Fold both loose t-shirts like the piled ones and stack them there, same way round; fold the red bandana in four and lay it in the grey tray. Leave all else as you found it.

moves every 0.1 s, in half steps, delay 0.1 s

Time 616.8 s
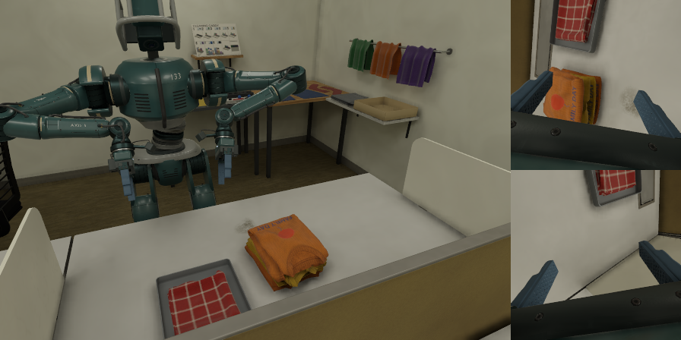C527 R408626443521579442528438426110e327569449 L476626468502577436473562574110e538558536

hold
hold
hold
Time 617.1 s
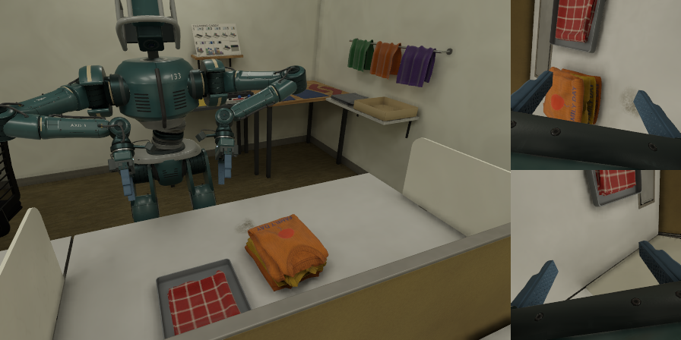C527 R409626443521579442528438426110e327569449 L476626468502577436473562574110e538558536

done
